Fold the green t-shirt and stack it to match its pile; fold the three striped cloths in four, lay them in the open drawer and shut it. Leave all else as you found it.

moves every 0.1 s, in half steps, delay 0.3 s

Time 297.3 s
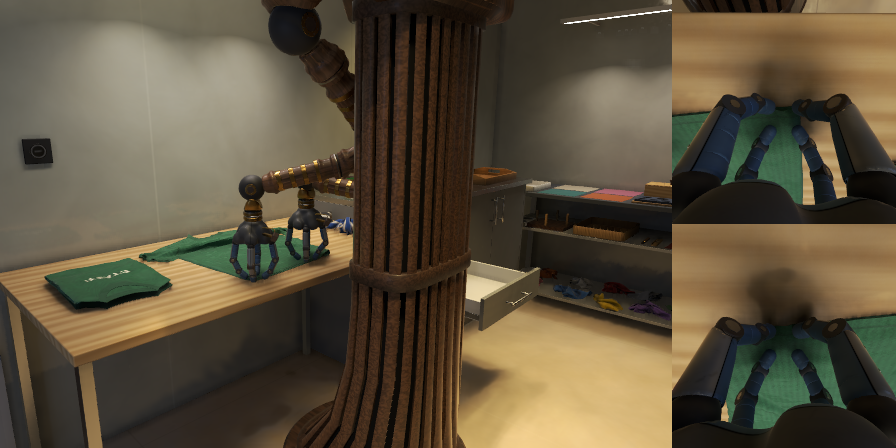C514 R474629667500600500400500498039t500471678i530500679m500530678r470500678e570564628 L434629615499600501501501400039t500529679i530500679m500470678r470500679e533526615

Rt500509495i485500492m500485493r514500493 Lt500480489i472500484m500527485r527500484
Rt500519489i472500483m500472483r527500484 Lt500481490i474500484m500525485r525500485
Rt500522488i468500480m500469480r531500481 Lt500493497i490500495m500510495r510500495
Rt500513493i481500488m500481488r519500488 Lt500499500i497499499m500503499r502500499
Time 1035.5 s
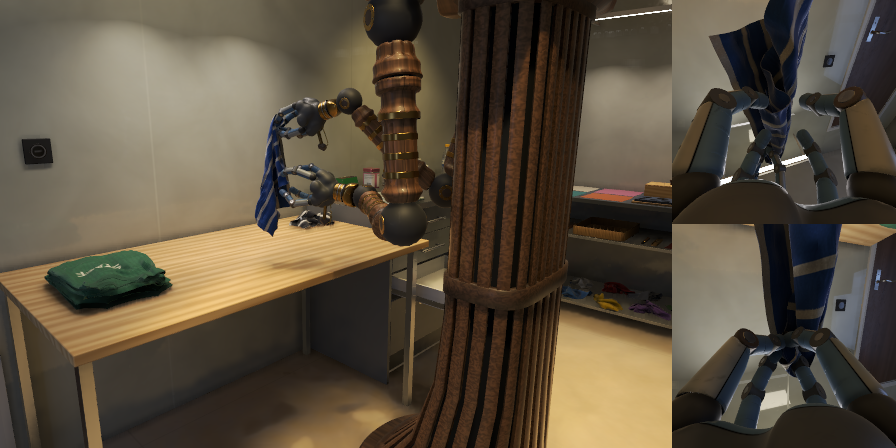C514 R452514667417530547447432449000t500492675i511499676m500511676r489499676e587561616 L461559648411489545461570441066t500543679i543500679m500457679r457500679e539564513

L484496508
L484496508
L487496505
L493496503
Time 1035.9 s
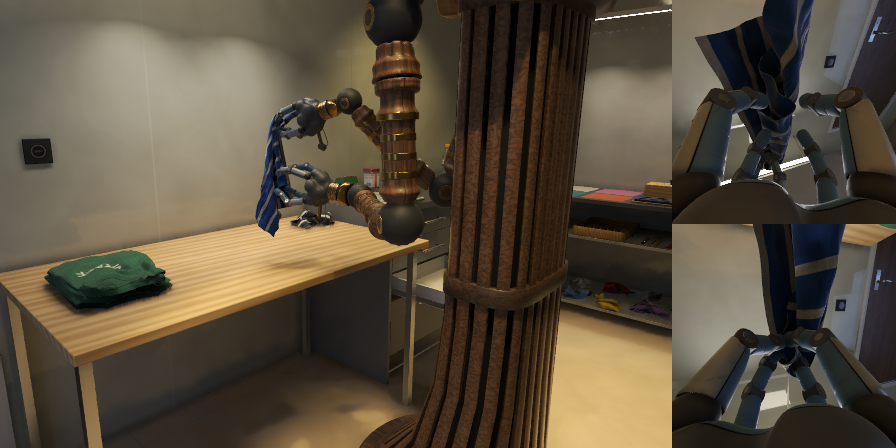C514 R452514667417530547447432449000t500492675i511499676m500511676r489499676e587561616 L456559651411489545461571441066t500543679i543500679m500457679r457500679e538564516

hold
hold
hold
hold
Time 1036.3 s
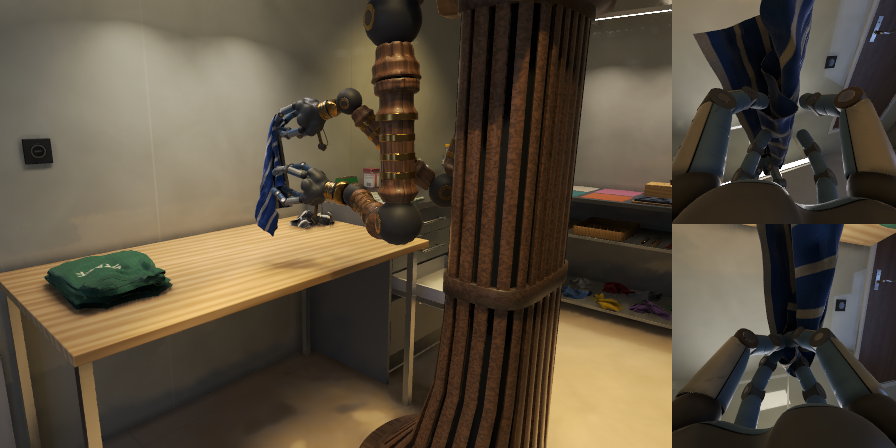C514 R452514667417530547447432449000t500492675i511499676m500511676r489499676e587561616 L454558652412489545461570441066t500543679i543500679m500457679r457500679e537564518

hold
L502500497
hold
L501498498
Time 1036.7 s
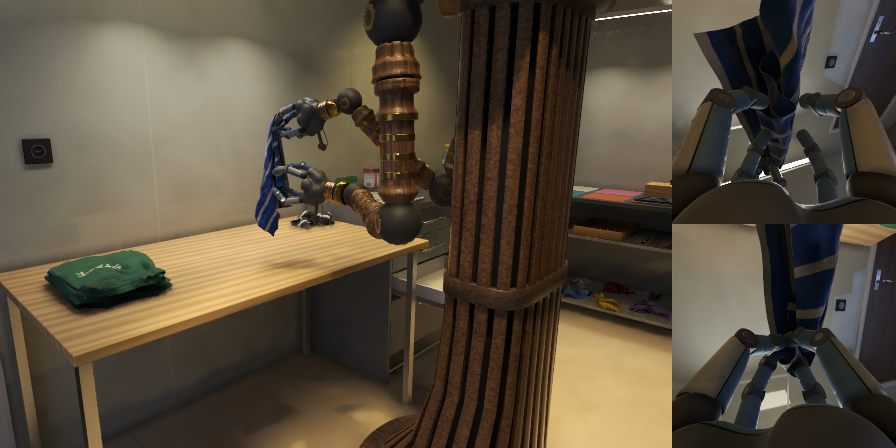C514 R452514667417530547447432449000t500492675i511499676m500511676r489499676e587561616 L454558652412490545461570441066t500543679i543500679m500457679r457500679e537564518

hold
hold
hold
hold
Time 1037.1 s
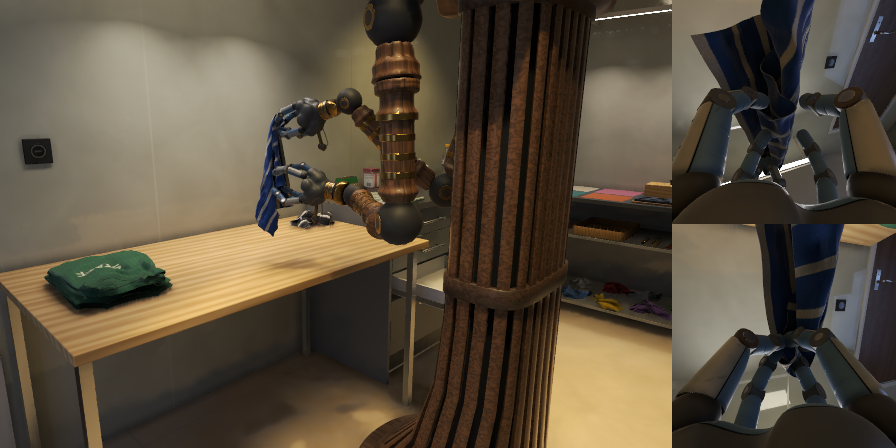C514 R452514667417530547447432449000t500492675i511499676m500511676r489499676e587561616 L454558652412490545461570441066t500543679i543500679m500457679r457500679e537564518

hold
hold
hold
hold
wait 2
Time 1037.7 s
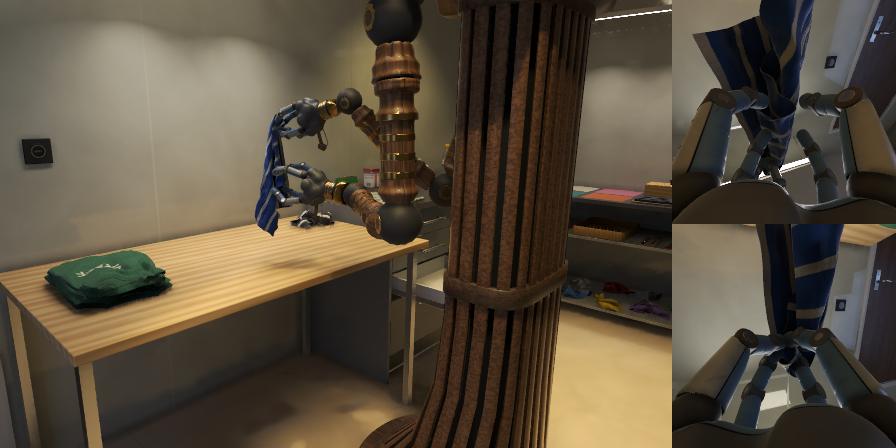C514 R452514667417530547447432449000t500492675i511499676m500511676r489499676e587561616 L454558652412490545461570441066t500543679i543500679m500457679r457500679e537564518

L512498496500498500500t500501500i501500500m500499500r499500500
L525500493500496500500
L530500492500494500500t500501500
L527498492t500502500i502500500m500498500r498500500
L526498494502496501500
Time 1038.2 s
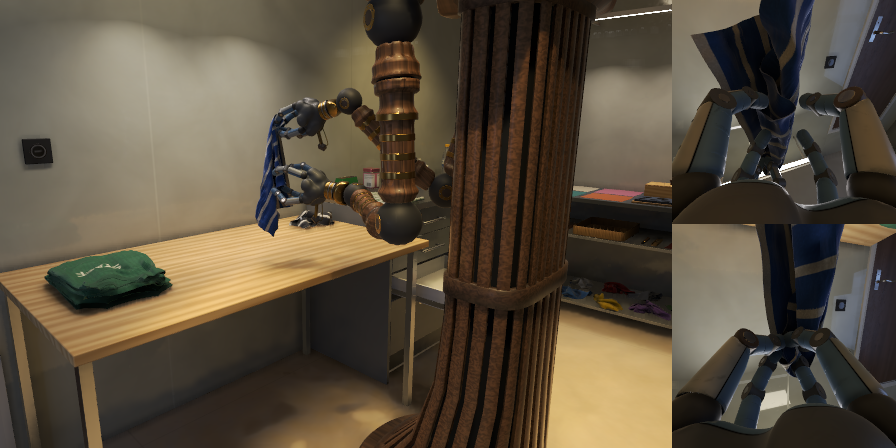C514 R452514667417530547447432449000t500492675i511499676m500511676r489499676e587561616 L454558652411490545462570440066t500543679i543500679m500457679r457500679e537564518

L527500492502494501500t500502500i502500500m500498500r498500500
L529500494
L528500495500496500500t500501500i502500500m500498500r498500500
L526500494500494500500r499500500
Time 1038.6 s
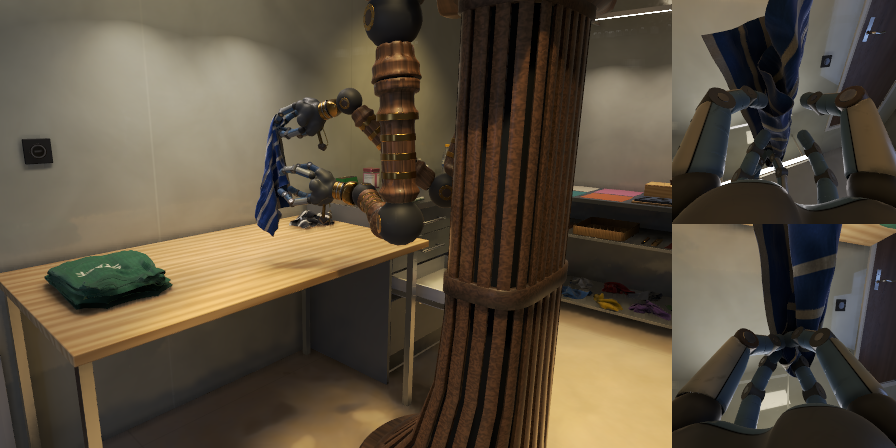C514 R452514667417530547447432449000t500492675i511499676m500511676r489499676e587561616 L460558650410489542463571439070t500545679i545500679m500455679r455500679e537564517

L525500493i501500500
L518500496500498500500
L507498497
hold
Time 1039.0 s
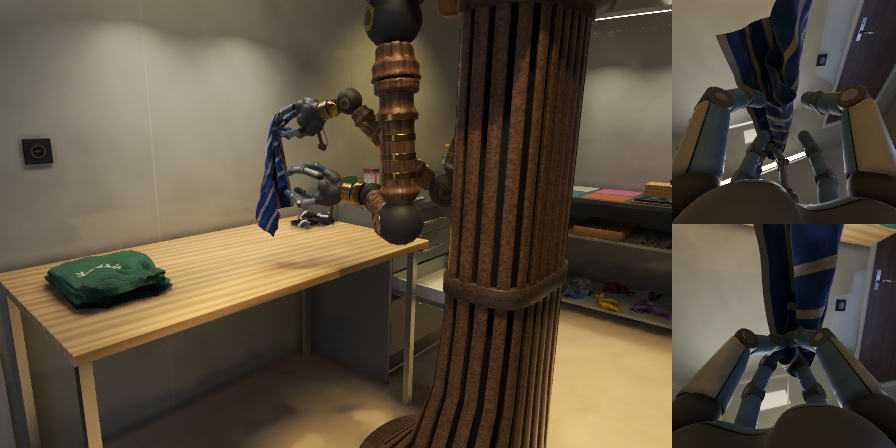C514 R452514667417530547447432449000t500492675i511499676m500511676r489499676e587561616 L466559649408489538466571438073t500546679i547500679m500453679r453500679e538564518

hold
hold
hold
hold
hold
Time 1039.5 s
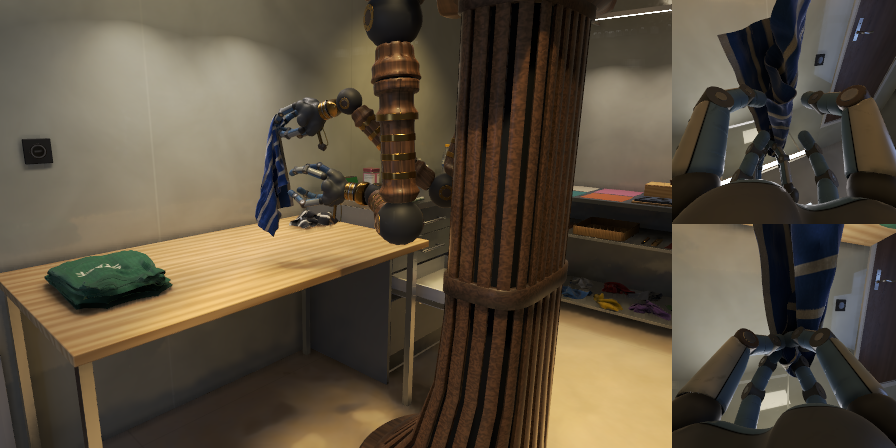C514 R452514667417530547447432449000t500492675i511499676m500511676r489499676e587561616 L468559648408489538467571438074t500546679i547500679m500453679r453500679e538564518

hold
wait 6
R499498494500506500500 L509508504498500496500
R496498492500514500500 L516518509496500492500i499500500m500501500r501500500
R494496491500516500500 L519520511496500492500
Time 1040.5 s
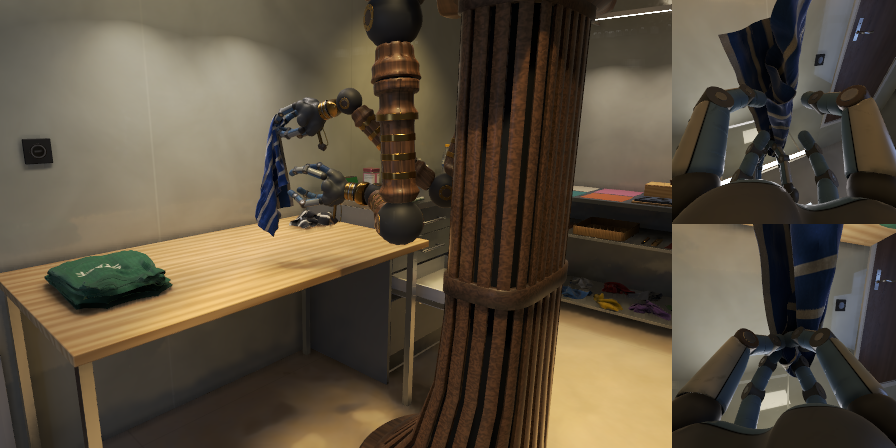C514 R452514667417530547447432449000t500492675i511499676m500511676r489499676e587561616 L468559648408489538466571438074t500546679i547500679m500453679r453500679e538564518

R495496489500516500500 L520520509497500490500
R495498489500518500500 L520520509497500490500
R494496491500518500500 L517518510497500490500t500499500i499500500m500502500
R496496492500518500500 L517518510497500490500m500501500
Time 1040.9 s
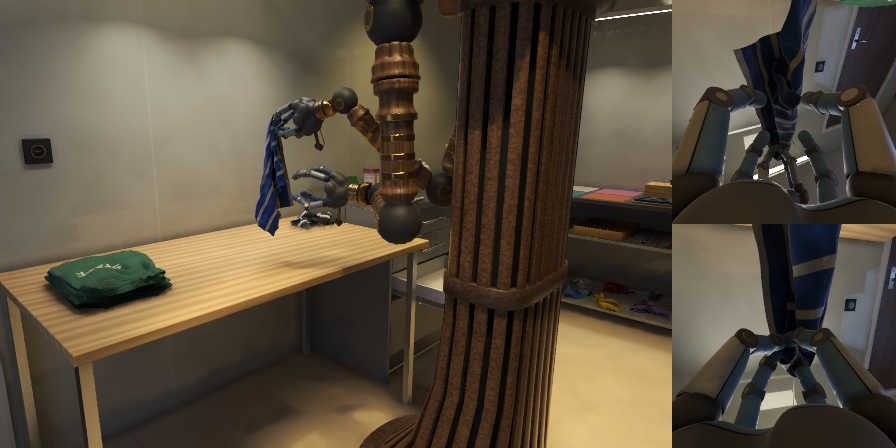C514 R451514666422531554442432455000t500492675i511499676m500511676r489499676e585560615 L471563651408495538470571436073t500546679i546500679m500454679r454500679e537565519

R496498492500518500500 L519520511494500491500
R494498491500516500500 L519520511494500491500
R494496491500516500500 L517518510497500490500
R495496489500518500500 L508520506497500493500
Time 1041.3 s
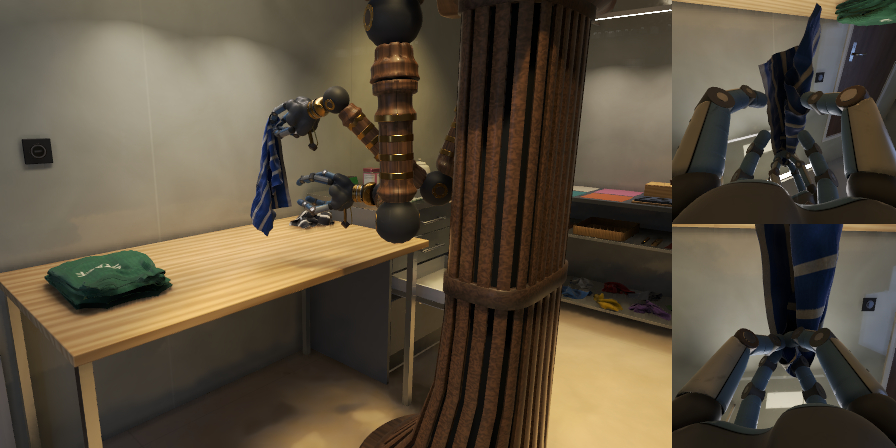C514 R450514665430531565436432463000t500492675i511499676m500511676r489499676e580559613 L475568653407503538475571434071t500546679i545500679m500455679r454500679e537565522

R495496489500518500500 L498520503499500494500
R496496492500518500500 L493520500499500494500
R496496492500516500500 L494520501498500496500
R496498492500516500500e470486484 L494520501498500496500
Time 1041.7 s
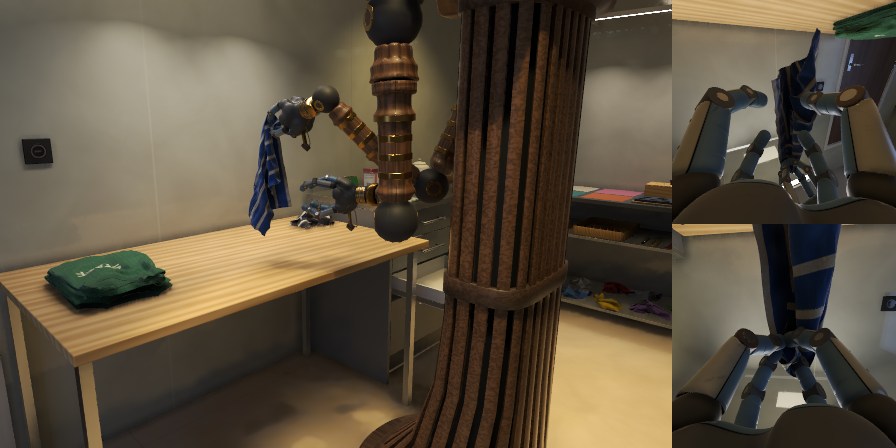C514 R449514663439531573432432472000t500492675i511499676m500511676r489499676e574557611 L477573655408509537480571432071t500545679i545500679m500455679r454500679e536565525

R495496494500516500500 L494518501498500496500
R497498493500510500500 L497510500
hold
hold
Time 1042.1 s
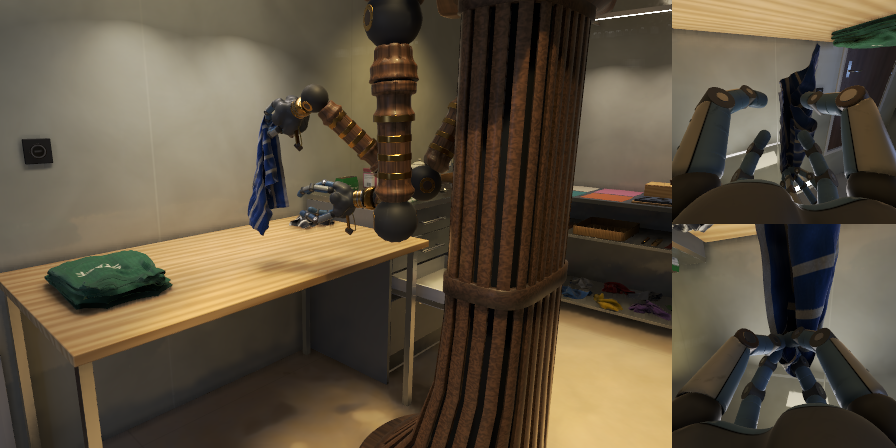C514 R447513662448531580429432480000t500492675i511499676m500511676r489499676e568554608 L475577655408512537482570431071t500545679i545500679m500455679r454500679e536565525

R504498501
hold
hold
hold
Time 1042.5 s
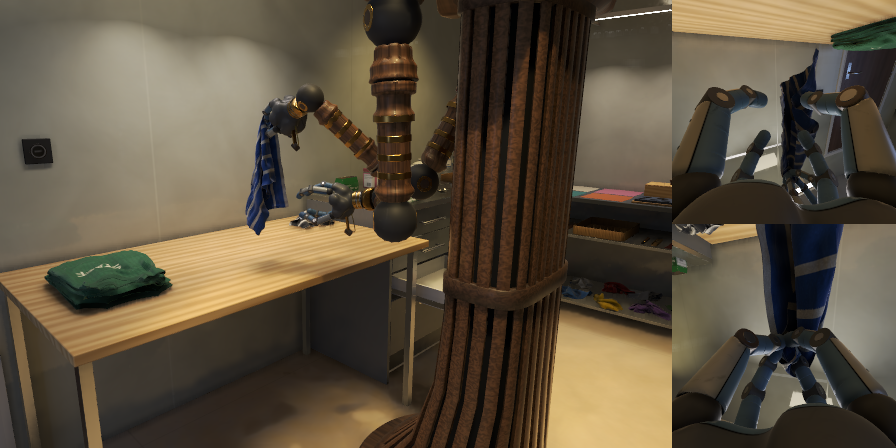C514 R447513662451531582428432483000t500492675i511499676m500511676r489499676e565553607 L475579655408514537482570431071t500545679i545500679m500455679r454500679e536565525

hold
hold
hold
hold
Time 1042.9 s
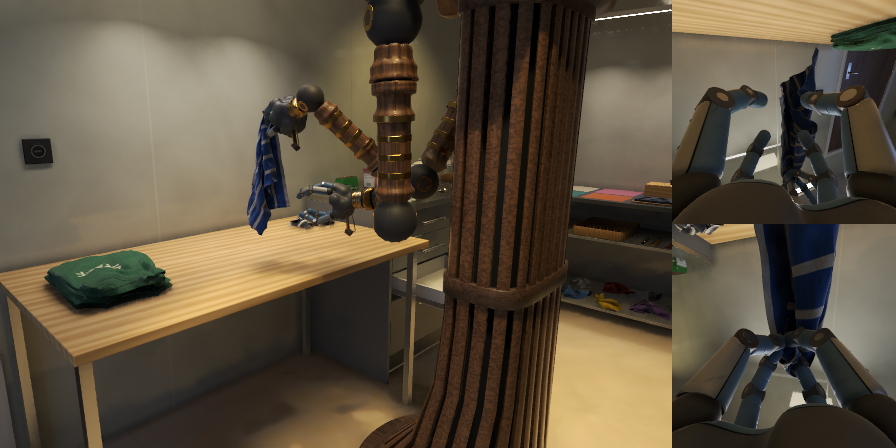C514 R447513662451531582428432483000t500492675i511499676m500511676r489499676e565553607 L475579655408514537482570431071t500545679i545500679m500455679r454500679e536565525

hold
hold
hold
hold
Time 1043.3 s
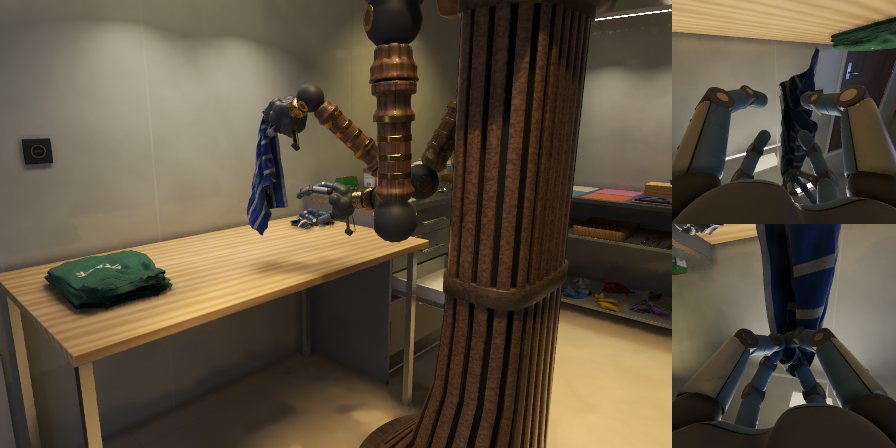C514 R447513662451531582428432483000t500492675i511499676m500511676r489499676e565553607 L475579655408514537482570431071t500545679i545500679m500455679r454500679e536565525

hold
hold
hold
hold
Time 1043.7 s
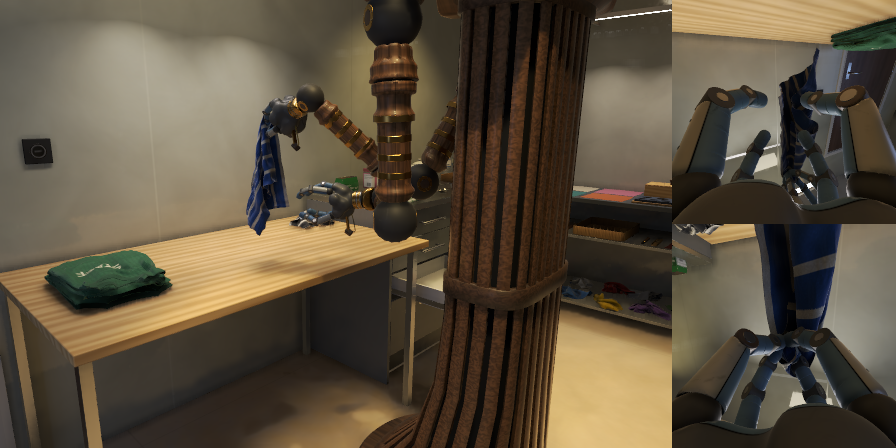C514 R447513662451531582428432483000t500492675i511499676m500511676r489499676e565553607 L475579655408514537482570431071t500545679i545500679m500455679r454500679e536565525

hold
hold
hold
hold
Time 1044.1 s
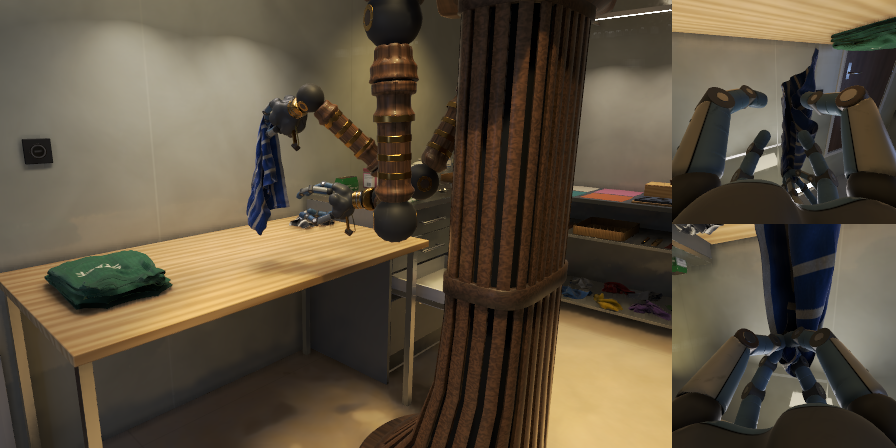C514 R447513662451531582428432483000t500492675i511499676m500511676r489499676e565553607 L475579655408514537482570431071t500545679i545500679m500455679r454500679e536565525

hold
L491500506
L480500511500498500500
L476500513
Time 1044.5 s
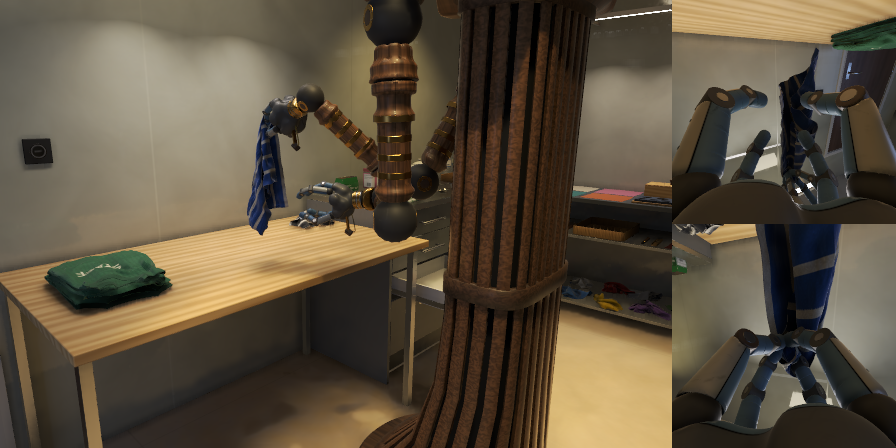C514 R447513662451531582428432483000t500492675i511499676m500511676r489499676e565553607 L475579655408514537482570431071t500545679i545500679m500455679r454500679e536565525

R503498500 L476500513500498500500
L476498513500498500500
L476498513500498500500
L476498513500498500500
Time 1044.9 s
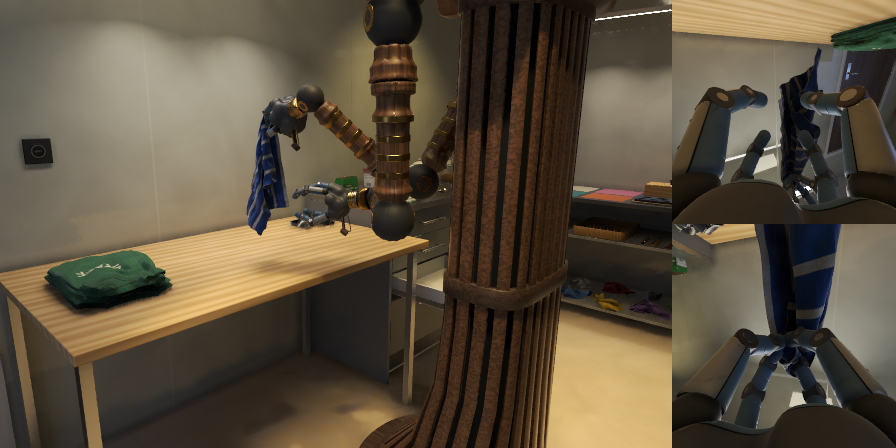C514 R447513662451531582428432483000t500492675i511499676m500511676r489499676e565553607 L470579658408514536483570431071t500545679i545500679m500455679r454500679e535565528

L476498513500498500500
L480500511
L484500506
L485498504
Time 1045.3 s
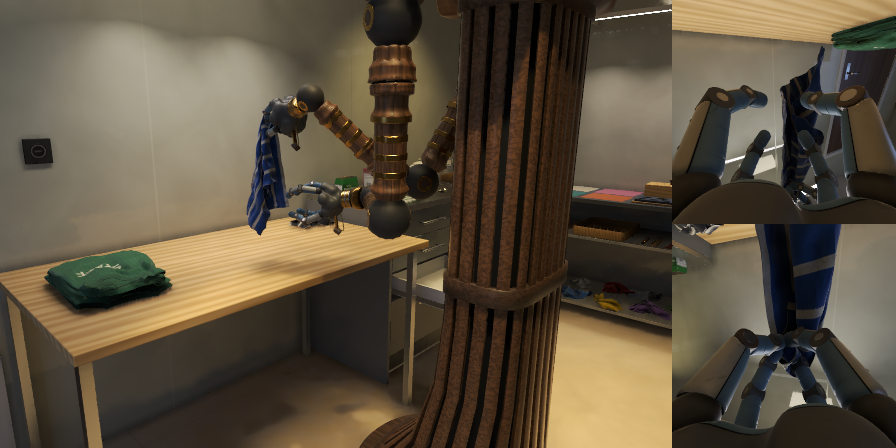C514 R447513662451531582428432483000t500492675i511499676m500511676r489499676e565553607 L464579661407513534485570431071t500545679i545500679m500455679r454500679e533565532

L485498507
L485498507
L484498506
L484500506
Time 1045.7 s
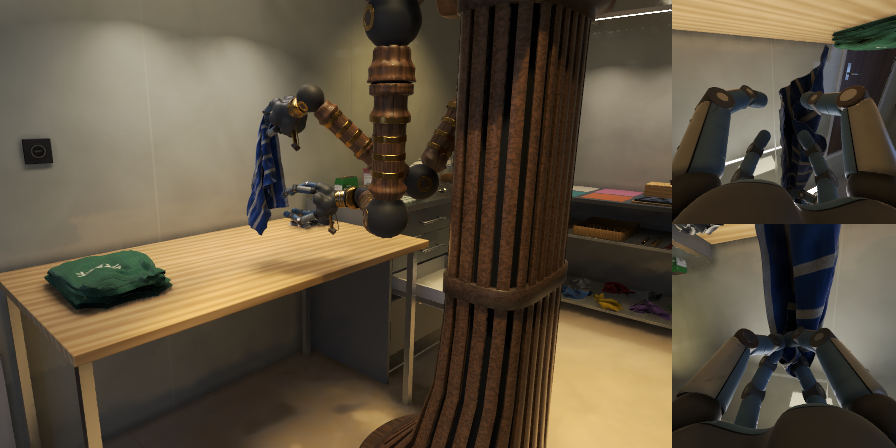C514 R447513662451531582428432483000t500492675i511499676m500511676r489499676e565553607 L460579662407514534485570430071t500545679i545500679m500455679r454500679e532565534

L485500507
L487498505
L487498505
L492498504
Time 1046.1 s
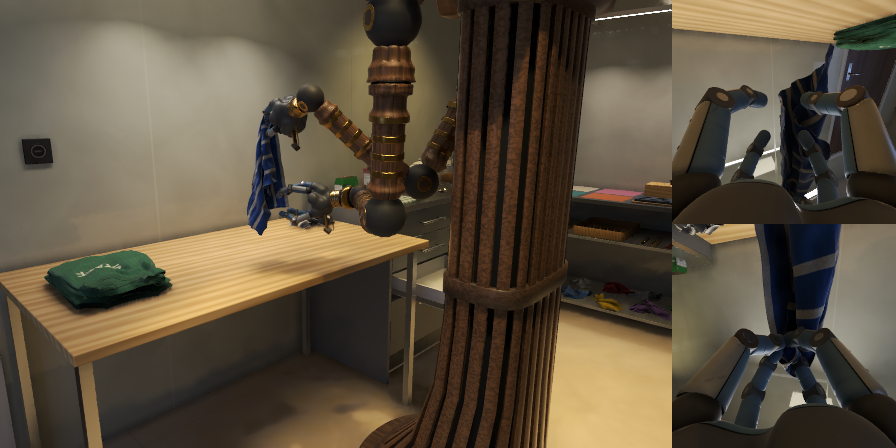C514 R447513662451531582428432483000t500492675i511499676m500511676r489499676e565553607 L456580664407514534485570430071t500545679i545500679m500455679r454500679e531564536

hold
hold
hold
Lt500496500i496500500m500504500r504500500
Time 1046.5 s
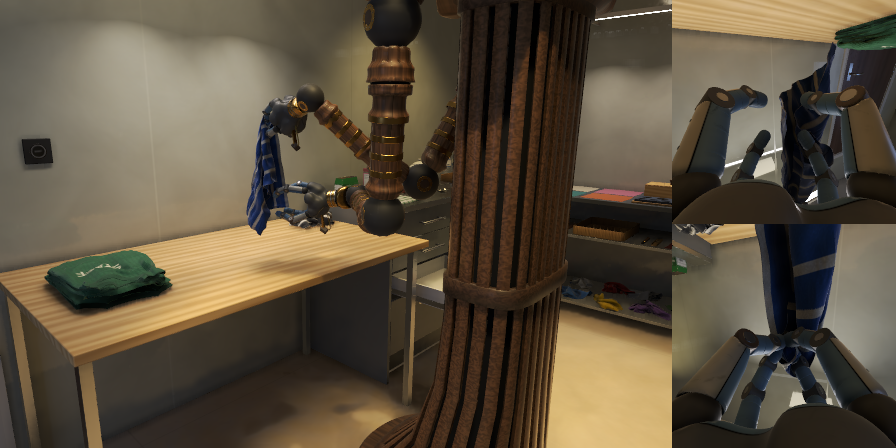C514 R447513662451531582428432483000t500492675i511499676m500511676r489499676e565553607 L453580665407514534485570430071t500545679i545500679m500455679r454500679e530564538

L501498498t500493498i490500497m500510497r509500498
Lt500498500i498500500m500503500r501500500
Lt500496499i494500498m500506498r505500498
Lt500490497i487500495m500514495r513500495
Lt500497501i499500501m500501501r503500501
Lt500494498i492500498m500509497r508500498
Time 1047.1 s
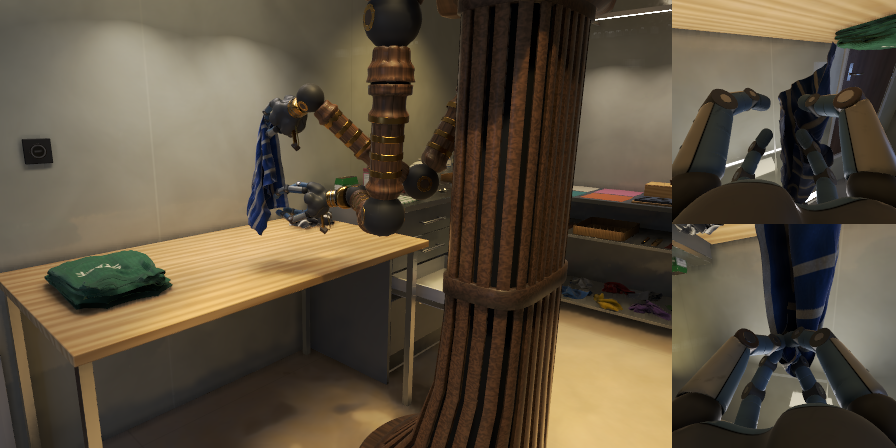C514 R447513662451531582428432483000t500492675i511499676m500511676r489499676e565553607 L453580665407514534485570430059t500540678i539500677m500461678r460500678e530564537

Lt500504502i506500503m500493503r494500503
L502498501t500497499i497500499m500503499r503500499
Lt500492497i490500496m500511496r511500496
Lt500502501i503500502m500497502r497500502
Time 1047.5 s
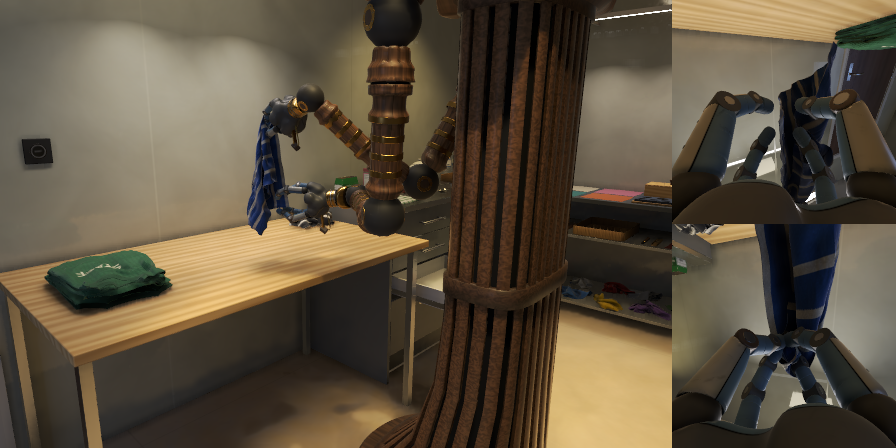C514 R447513662451531582428432483000t500492675i511499676m500511676r489499676e565553607 L453580665407514534485570430046t500534677i533500676m500468676r467500676e530564537

Lt500496499i494500498m500506498r506500498
Lt500504503i506500504m500494504r494500504
L501496498t500499502i501500502m500498502r500500502
Lt500496499i493500498m500507498r507500498
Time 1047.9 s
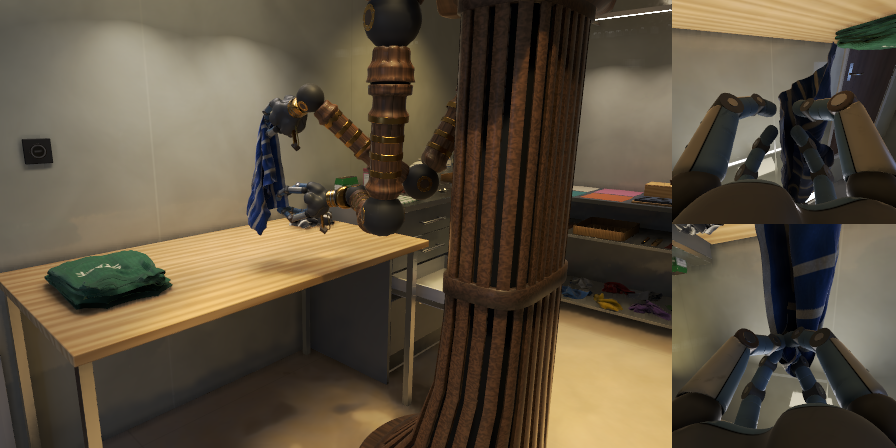C514 R447513662451531582428432483000t500492675i511499676m500511676r489499676e565553607 L453579665407514534485570430042t500532677i530500676m500471676r469500676e530564538

Lt500500501i501500501m500499501r500500501
Lt500495498i493500497m500507497r507500497
L502498501t500488495i485500493m500516493r515500493
Lt500498501i500500502m500499502r500500502
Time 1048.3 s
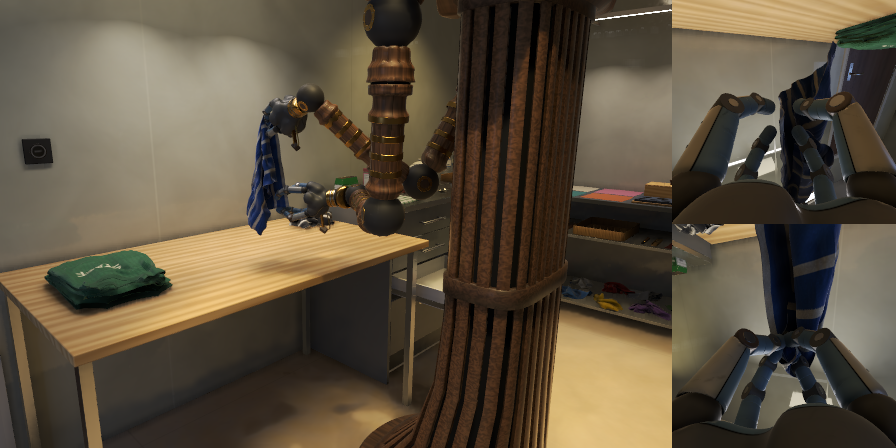C514 R447513662451531582428432483000t500492675i511499676m500511676r489499676e565553607 L453579665407514534485570430042t500532678i531500678m500470678r469500678e530564538

Lt500496499i494500498m500506498r506500498
Lt500506503i509500505m500491505r491500505
Lt500502501i503500502m500497502r497500502
Lt500495498i493500497m500507497r507500497
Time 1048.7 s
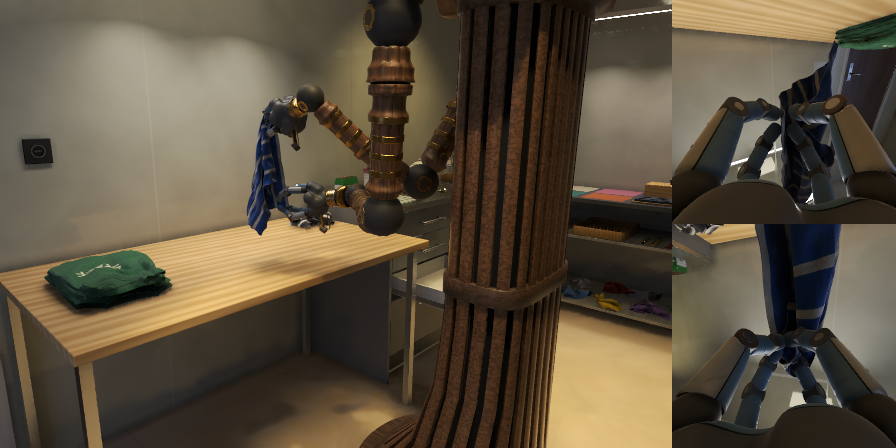C514 R447513662451531582428432483000t500492675i511499676m500511676r489499676e565553607 L453579665407514534485570430026t500524676i522500675m500479675r478500675e530564538

Lt500501502i502500502m500499502r499500502
Lt500498499i496500498m500504498r504500498
Lt500491496i487500494m500513494r513500494
Lt500498501i500500502m500499502r500500502
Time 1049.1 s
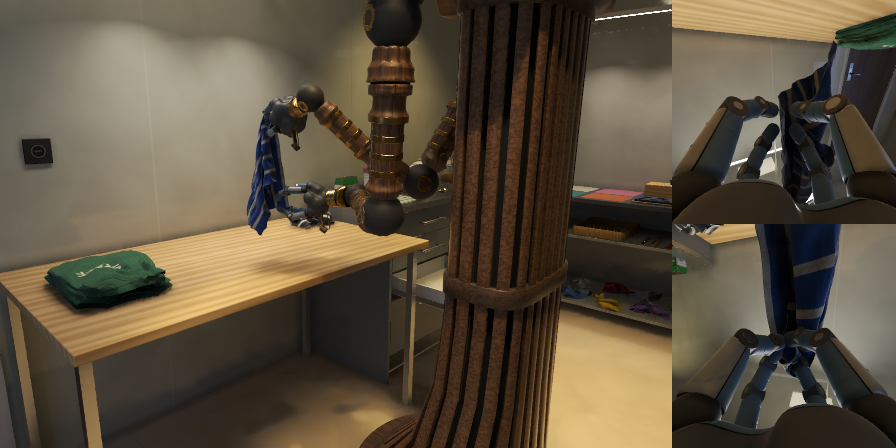C514 R447513662451531582428432483000t500492675i511499676m500511676r489499676e565553607 L453579665407514534485570430030t500526677i524500677m500476677r476500677e530564538

Lt500499500i499500500m500501500r501500500
L500498500t500493497i490500495m500510495r510500495
Lt500502501i503500501m500497501r498500501
Lt500495498i493500497m500507497r507500497
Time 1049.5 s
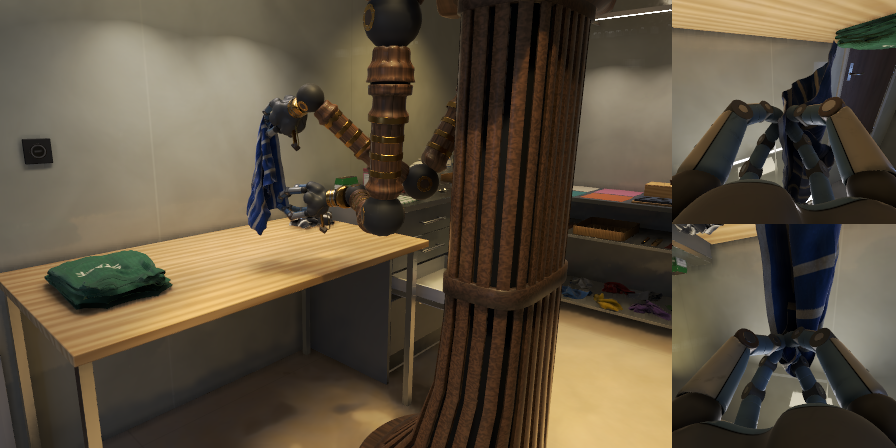C514 R447513662451531582428432483000t500492675i511499676m500511676r489499676e565553607 L453579665407514534485570430017t500520676i517500675m500483675r483500675e530564538

L503498500t500506504i510500506m499491505r491499505
Lt500500501i501500501m500499501r499500501
Lt500504503i507500504m500494504r494500504
Lt500499500i499500500m500501500r501500500
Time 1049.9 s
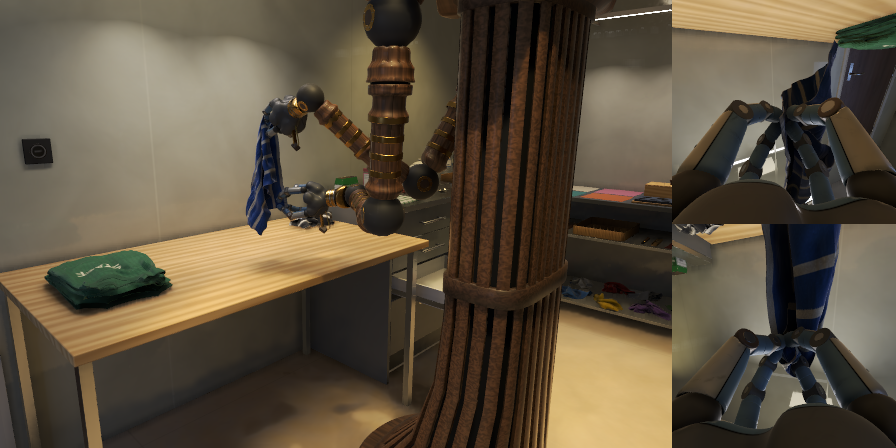C514 R447513662451531582428432483000t500492675i511499676m500511676r489499676e565553607 L452579665407514534485570430013t500518676i514500674m500486674r486500674e530564538

Lt500489494i484500491m500516491r516500491
Lt500500501i501500501m500499501r499500501
Lt500494497i492500496m500508496r508500496
Lt500490494i486500491m499515491r515499491
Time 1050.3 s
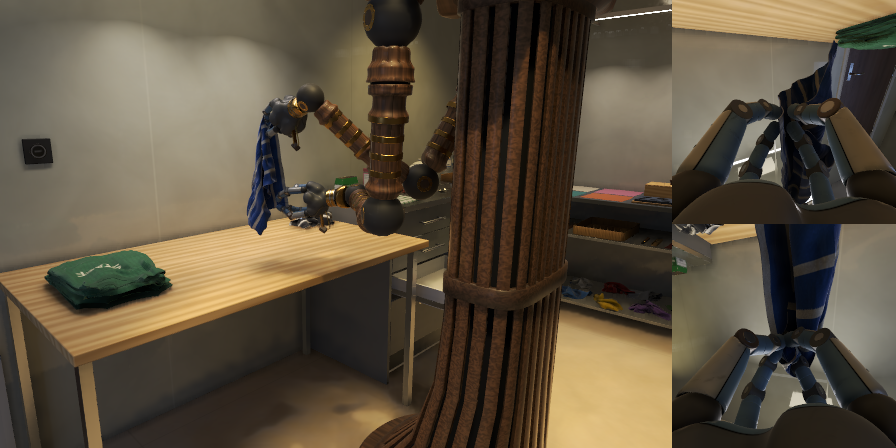C514 R447513662451531582428432483000t500492675i511499676m500511676r489499676e565553607 L452579665407514534485570430019t500520678i519500677m500482677r482500677e530564538

Lt500487492i482500489m500518489r518499489
Lt500486492i480500487m499521486r520498486
Lt500477484i468500474m498533473r532498474
Li468501474
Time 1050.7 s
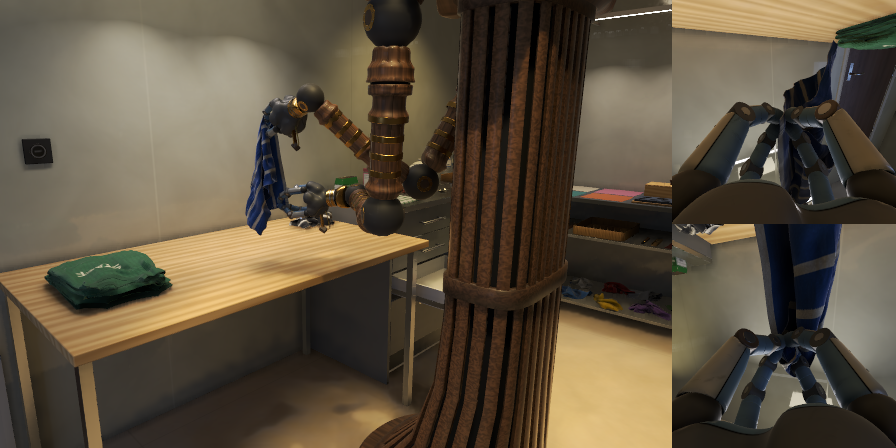C514 R447513662451531582428432483000t500492675i511499676m500511676r489499676e565553607 L452579665407514534485570430005t500514675i512500674m502489674r489502674e530564538

Li468501474
hold
hold
Li469501475
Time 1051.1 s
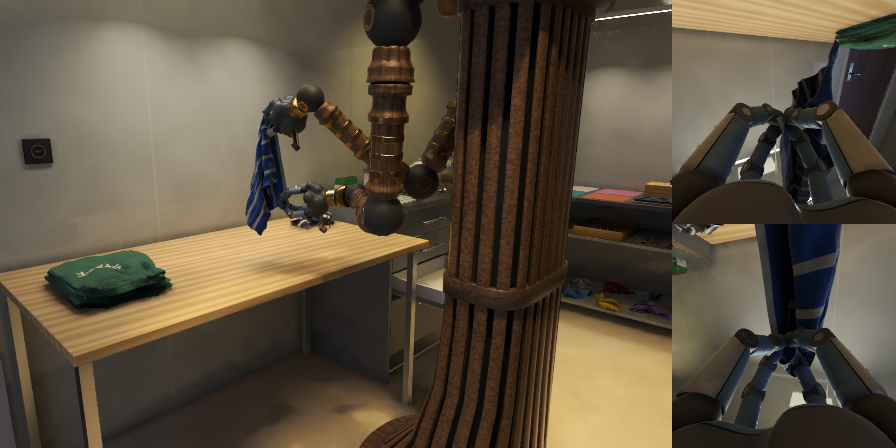C514 R447513662451531582428432483000t500492675i511499676m500511676r489499676e565553607 L452579665407514534485570430003t500512674i511499673m501489673r490502673e530564538

Lm499532474
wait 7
R504500501500496500500 L496496488492508501500
R506500502498492499500 L490494476482518502500
R509500501498490499500 L488494469479520502500
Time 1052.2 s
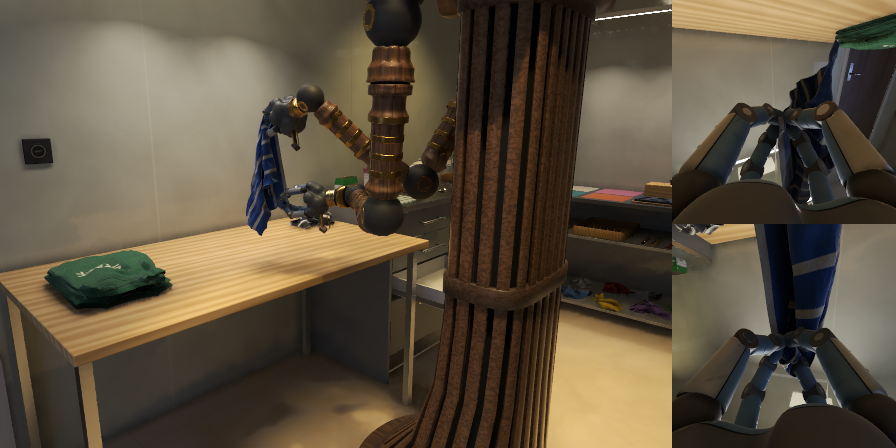C514 R447513662451531582428432483000t500492675i511499676m500511676r489499676e565553607 L452579665407514534485570430003t500512674i510500673m501490673r490503673e530564538

R509500501498490499500 L489494470480520503500
R507500505498492499500 L488494472480520503500
R507500507498492499500 L487494474480520503500
R508502506498490499500 L487494474480520503500
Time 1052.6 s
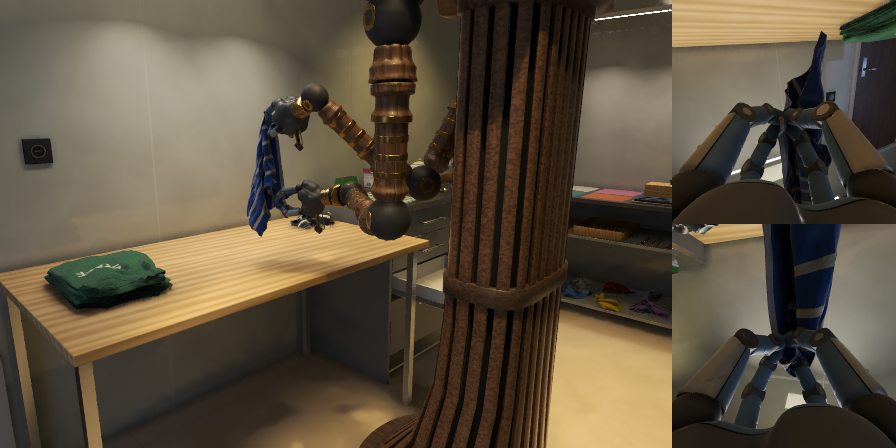C514 R447514662447532579429433480000t500492675i511499676m500511676r489499676e568554608 L450579662411517542477562425002t500512674i510500673m501490673r490503673e533565530

R507502505498490499500 L490494473479520505500
R508502503498490499500 L490494473479520505500
R508502503498490499500 L488494472480520503500
R507500505498490499500 L488494472479520502500
